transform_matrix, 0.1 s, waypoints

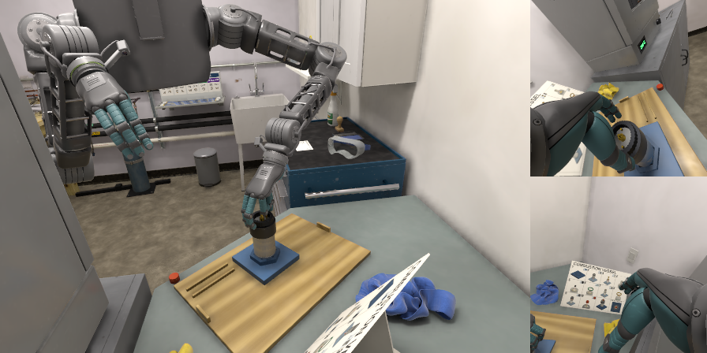R 467 -90 433, 12 31 -94, 99 3 14, 96, tips 15 -12 123, 21 106 124, 4 106 125, -13 107 122. L 420 145 167, -1 0 -100, -52 86 0, 72, tips 15 -3 125, 24 -90 126, 6 -91 126, -10 -41 65. Base. Camera 1035 -87 589, -84 34 -43, 41 91 -7
right matrix: -0.070 0.990 0.124 0.467 0.951 0.028 0.308 -0.090 0.301 0.139 -0.943 0.433; gripper: 0.096; thumb: 0.015 -0.012 0.123; index: 0.021 0.106 0.124; middle: 0.004 0.106 0.125; ring: -0.013 0.107 0.122
left matrix: -0.857 -0.516 -0.012 0.420 -0.516 0.857 -0.003 0.145 0.011 0.004 -1.000 0.167; gripper: 0.072; thumb: 0.015 -0.003 0.125; index: 0.024 -0.090 0.126; middle: 0.006 -0.091 0.126; ring: -0.010 -0.041 0.065
base: 0.000 0.000 0.000

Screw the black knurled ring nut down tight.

right matrix: -0.065 0.990 0.129 0.467 0.952 0.023 0.306 -0.090 0.300 0.142 -0.943 0.433
left matrix: -0.635 -0.772 -0.005 0.420 -0.772 0.635 0.001 0.145 0.003 0.005 -1.000 0.167
